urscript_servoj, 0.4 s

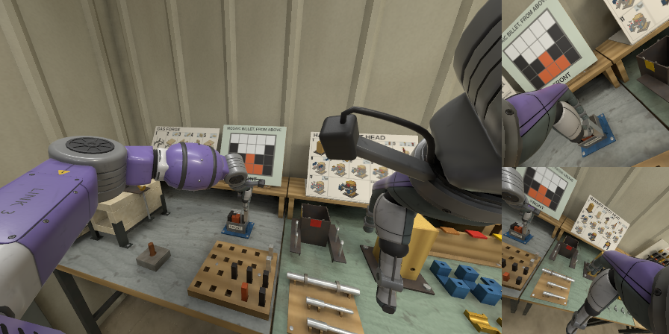R joints 151 29 -82 125 -93 98 -84, 408 -17 1103, 0 0 -100, 100 0 0, 96, tips 15 -12 123, 21 106 124, 4 106 125, -13 107 122. L joints -40 130 59 85 67 -53 63, 659 328 922, 3 4 -100, -95 -30 -4, 2, tips 15 -34 124, 16 -58 125, 6 -44 64, -10 -42 57. Torso joints 360. Base. Camera 188 46 1280, 82 46 -34, 49 -87 0
servoj([2.6348, 0.5087, -1.4251, 2.1898, -1.6155, 1.7043, -1.4708]) # right
rq_move(0) # right
set_thumb([0.015, -0.012, 0.123]) # right
set_index([0.021, 0.106, 0.124]) # right
set_middle([0.004, 0.106, 0.125]) # right
set_ring([-0.013, 0.107, 0.122]) # right
servoj([-0.6997, 2.2646, 1.0367, 1.4756, 1.1734, -0.9286, 1.0996]) # left
rq_move(250) # left
set_thumb([0.015, -0.034, 0.124]) # left
set_index([0.016, -0.058, 0.125]) # left
set_middle([0.006, -0.044, 0.064]) # left
set_ring([-0.010, -0.042, 0.057]) # left
set_torso([0.360])
set_base([0.000, 0.000, 0.0000])

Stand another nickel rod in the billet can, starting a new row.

servoj([2.6335, 0.5096, -1.4258, 2.1914, -1.6159, 1.7033, -1.4702]) # right
servoj([-0.7961, 2.3897, 1.0618, 1.0893, 1.3510, -0.8208, 0.8196]) # left
rq_move(254) # left
set_thumb([0.019, -0.062, 0.112]) # left
set_index([0.021, -0.031, 0.112]) # left
set_ring([-0.010, -0.042, 0.056]) # left
